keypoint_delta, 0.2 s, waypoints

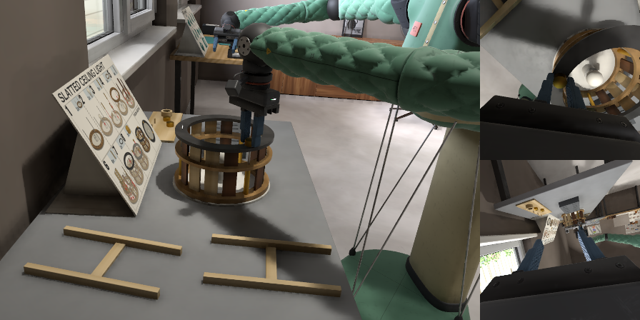R -43 285 1740, -8 42 -90, 100 -1 -9, 66. L 50 340 884, 1 100 0, -67 1 74, 25. Camera 1259, 3 41 91, 100 -8 0

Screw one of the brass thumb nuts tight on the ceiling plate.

R500501500501499501501499500 L500500500534500487466500513
